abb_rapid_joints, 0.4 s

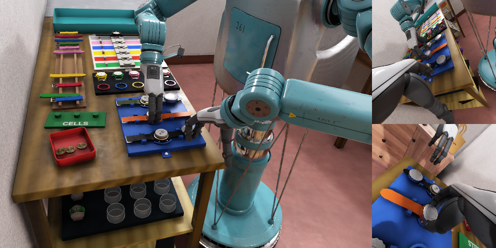R joints 53 33 -68 114 50 -63 7, 415 -31 836, 0 -1 -100, 44 90 -1, 37, tips 14 21 124, 24 73 125, 6 73 125. L joints 53 65 -61 120 88 -57 -34, 387 200 873, -1 2 -100, -19 98 2, 96, tips 16 12 123, 24 -106 124, 6 -106 126. Torso joints 287. Base. Camera 735 593 1297, -47 -67 -57, -86 51 11
T_ROB_R: MoveAbsJ [53.3,33.1,-67.9,113.9,49.5,-63.0,7.1], vmax, fine, tool0;
T_ROB_R: g_MoveTo 36.7;
T_ROB_R: Set_thumb [14.2,21.4,123.9];
T_ROB_R: Set_index [24.1,73.1,124.9];
T_ROB_R: Set_middle [6.5,73.2,124.6];
T_ROB_L: MoveAbsJ [53.2,64.5,-60.6,120.3,87.5,-57.3,-33.7], vmax, fine, tool0;
T_ROB_L: g_MoveTo 96.0;
T_ROB_L: Set_thumb [15.5,12.3,122.9];
T_ROB_L: Set_index [23.8,-105.6,124.0];
T_ROB_L: Set_middle [6.1,-106.0,125.6];
Set_torso [287.4];
Set_base [0.0,0.0,0.0];

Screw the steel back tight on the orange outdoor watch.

T_ROB_R: MoveAbsJ [46.0,28.6,-65.0,120.4,25.4,-76.9,37.9], vmax, fine, tool0;
T_ROB_R: g_MoveTo 38.2;
T_ROB_R: Set_thumb [15.1,21.4,124.0];
T_ROB_R: Set_index [24.1,75.0,125.0];
T_ROB_R: Set_middle [6.5,74.2,124.6];
T_ROB_L: MoveAbsJ [53.3,64.5,-60.6,120.4,87.5,-57.4,-33.6], vmax, fine, tool0;
T_ROB_L: Set_thumb [15.4,11.7,123.3];
T_ROB_L: Set_index [23.7,-105.5,124.0];
T_ROB_L: Set_middle [5.9,-105.9,125.1];
